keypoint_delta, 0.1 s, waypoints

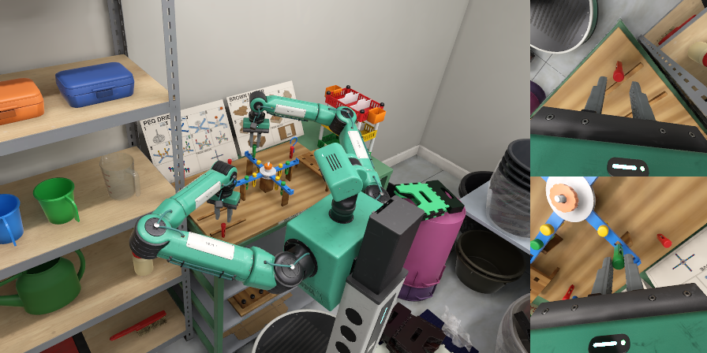R 24 973 1541, -1 100 0, -100 -1 -4, 18. L -80 1046 1137, 1 100 2, -96 0 27, 34. Base. Camera 1166, 4 60 80, 100 -7 0

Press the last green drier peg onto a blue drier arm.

R500504501483500498518500499 L501500500498500500498500499 B500500500
